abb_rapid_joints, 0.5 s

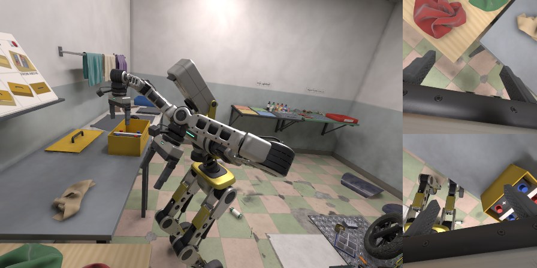R joints 139 49 -109 100 -56 103 -150, 385 -231 1092, 0 0 -100, 34 -94 0, 108. L joints 139 62 -108 125 -83 84 61, 410 234 1059, 50 0 -87, 0 -100 0, 108. Torso joints 318. Base. Camera 611 702 1400, -59 -73 -35, -80 59 13
T_ROB_R: MoveAbsJ [138.5,48.9,-108.8,100.3,-56.2,103.2,-150.0], vmax, fine, tool0;
T_ROB_R: g_MoveTo 107.9;
T_ROB_L: MoveAbsJ [139.0,62.0,-108.0,125.0,-83.4,83.9,61.1], vmax, fine, tool0;
T_ROB_L: g_MoveTo 108.5;
Set_torso [317.9];
Set_base [0.0,0.0,0.0];

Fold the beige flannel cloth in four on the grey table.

T_ROB_R: MoveAbsJ [138.6,48.9,-108.8,100.3,-56.2,103.3,-150.0], vmax, fine, tool0;
T_ROB_L: MoveAbsJ [139.1,61.9,-107.9,125.1,-83.3,84.0,61.2], vmax, fine, tool0;
Set_base [78.7,-11.4,-16.3];
